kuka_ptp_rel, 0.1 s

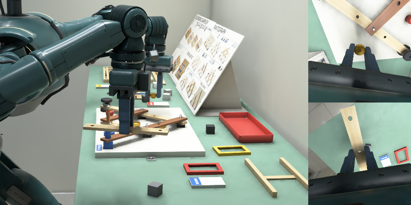R joints 107 91 -82 120 -77 113 -133, 307 -411 139, -1 -1 -100, 25 97 -1, 24. L joints 102 43 -94 111 100 -91 138, 418 158 71, 0 0 -100, -94 34 0, 25. Torso joints 243. Base. Camera 260 -1401 442, 10 96 -25, 100 -10 2

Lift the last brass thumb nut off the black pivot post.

R: PTP_REL {A1 -0.11, A2 0.11, A3 -0.10, A4 0.11, A5 -0.11, A6 -0.19, A7 -0.05}
R: GRIP(18.6)
L: PTP_REL {A1 -1.31, A2 0.31, A3 -0.90, A4 -0.71, A5 -1.39, A6 1.32, A7 -3.73}
L: GRIP(19.9)
SET_torso({t1 1.2})
